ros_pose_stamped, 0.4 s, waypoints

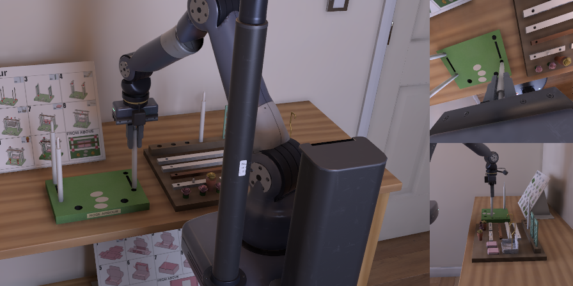R 489 198 173, 2 0 -100, 1 -100 0, 13. Base. Camera -956 584 1021, 80 -34 -49, -35 -93 8
pose: {position: {x: 0.4887, y: 0.1984, z: 0.1733}, orientation: {x: -1.000, y: -0.006, z: -0.008, w: 0.001}}
gripper: {position: 0.0132}
base: {forward: 0.0000, left: 0.0000, turn_left: 0.000}

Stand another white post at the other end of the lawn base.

pose: {position: {x: 0.4881, y: 0.1977, z: 0.1664}, orientation: {x: -1.000, y: -0.006, z: -0.028, w: 0.005}}
gripper: {position: 0.0091}
base: {forward: 0.0002, left: -0.0001, turn_left: 0.000}
